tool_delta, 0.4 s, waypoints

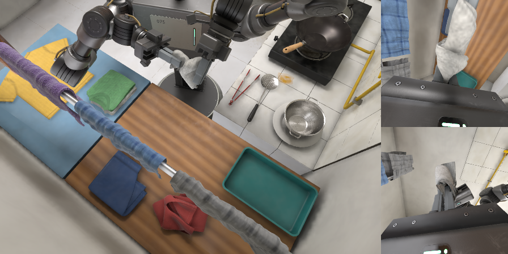R -39 539 424, 81 0 -58, 53 42 74, 4. L 17 550 371, -41 71 -58, 41 71 57, 6. Base. Camera 1751, -1 93 38, 100 1 0

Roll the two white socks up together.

R501500500500500521496 L518499501500500500498 B500500500
